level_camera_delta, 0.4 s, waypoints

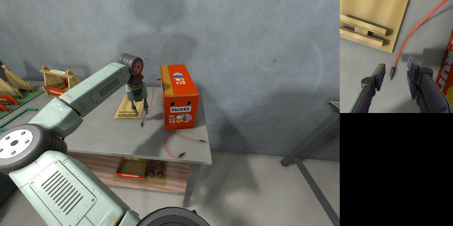R -149 418 511, -2 99 13, 95 -2 30, 38. Camera 497, 0 65 76, 100 0 0

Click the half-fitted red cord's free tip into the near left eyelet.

R498522489486522499500
